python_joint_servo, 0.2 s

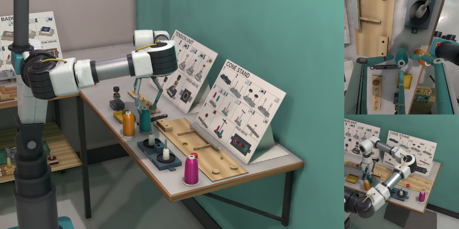R joints 107 21 -100 98 -82 83 93, 481 35 103, 0 0 -100, -95 31 0, 55, tips 0 -34 199, 30 17 199, -29 17 199. Torso joints 267. Base. Camera -213 -1968 1037, 34 84 -41, 93 -38 0
arm.servo_j([1.859, 0.374, -1.740, 1.704, -1.423, 1.449, 1.620])
arm.gripper.move(0.055)
arm.move_thumb(0.000, -0.034, 0.199)
arm.move_index(0.030, 0.017, 0.199)
arm.move_middle(-0.029, 0.017, 0.199)
torso.move(0.267)
base.move(0.000, 0.000, 0.000)

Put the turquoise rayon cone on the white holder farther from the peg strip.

arm.servo_j([1.829, 0.369, -1.769, 1.705, -1.459, 1.410, 1.627])
arm.move_index(0.030, 0.018, 0.199)
torso.move(0.266)
